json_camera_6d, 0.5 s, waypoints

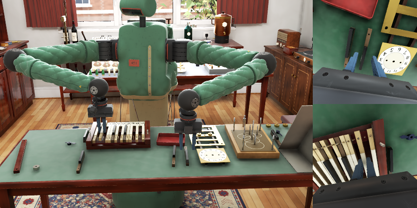R -256 122 1528, 1 94 35, -100 2 -3, 11. L 131 180 1368, 1 94 34, 100 0 -3, 40. Base. Camera 1490, -1 -94 -34
{"right": {"position": [-0.256, 0.122, 1.528], "rotation": [0.035, 0.345, -0.938, -0.999, 0.025, -0.028], "gripper": 0.011}, "left": {"position": [0.131, 0.180, 1.368], "rotation": [0.026, -0.336, 0.941, 1.000, 0.001, -0.027], "gripper": 0.040}, "base": [0.000, 0.000, 0.000]}

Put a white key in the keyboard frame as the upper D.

{"right": {"position": [-0.256, 0.131, 1.531], "rotation": [0.035, 0.345, -0.938, -0.999, 0.025, -0.028], "gripper": 0.000}, "left": {"position": [0.131, 0.181, 1.368], "rotation": [0.026, -0.337, 0.941, 1.000, 0.001, -0.027], "gripper": 0.040}, "base": [0.000, -0.001, -0.001]}
